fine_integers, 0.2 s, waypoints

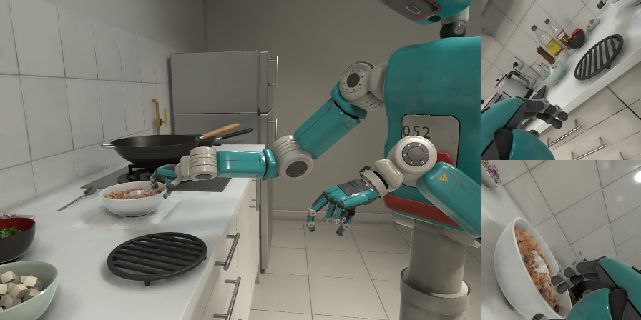R 339 -502 74, 9 -51 -85, 32 -80 51, 27, tips 10 12 82, 15 50 83, 4 50 83, -7 27 43, -14 25 39. L 249 -67 95, 21 -24 -95, -86 41 -30, 40, tips 10 -6 82, 15 -56 83, 4 -56 83, -7 -26 43, -14 -26 39. Camera 655 258 307, -58 -79 -20, -80 60 -2
33918,-50172,7427,25558,4520,-57,2747,998,1225,8180,1532,4975,8253,422,4950,8291,-653,2652,4315,-1427,2537,3915,24851,-6719,9498,-16047,25932,-4990,4036,992,-596,8178,1529,-5624,8250,382,-5621,8288,-672,-2625,4315,-1383,-2613,3883

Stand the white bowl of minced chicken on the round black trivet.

34262,-50816,6087,25556,4524,-49,2029,996,1540,8180,1532,4574,8253,422,4450,8290,-655,2655,4300,-1409,2539,3912,24851,-6721,9498,-16050,25933,-4993,4067,1002,-570,8178,1533,-5645,8249,379,-5636,8290,-682,-2632,4392,-1421,-2584,3917
